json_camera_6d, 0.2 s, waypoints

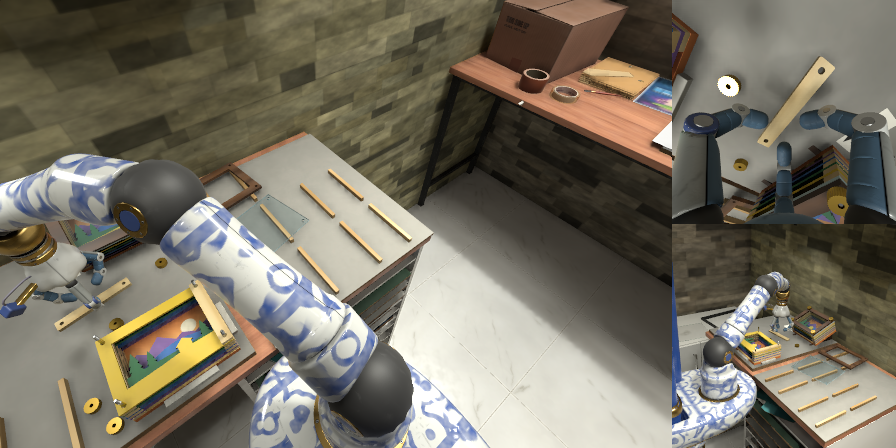R -502 145 671, 1 64 76, -77 -48 42, 38, tips 0 -27 133, 23 14 133, -23 14 132. Base. Camera 663, 0 -64 -77
{"arm": {"position": [-0.502, 0.145, 0.671], "rotation": [-0.639, 0.593, -0.490, -0.769, -0.483, 0.419], "gripper": 0.038, "thumb": [0.000, -0.027, 0.133], "index": [0.023, 0.014, 0.133], "middle": [-0.023, 0.014, 0.132]}, "base": [0.000, 0.000, 0.000]}

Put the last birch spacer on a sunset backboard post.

{"arm": {"position": [-0.514, 0.147, 0.677], "rotation": [-0.685, 0.558, -0.468, -0.728, -0.527, 0.438], "gripper": 0.038, "thumb": [0.000, -0.027, 0.133], "index": [0.023, 0.014, 0.132], "middle": [-0.023, 0.013, 0.132]}, "base": [0.000, 0.000, 0.000]}
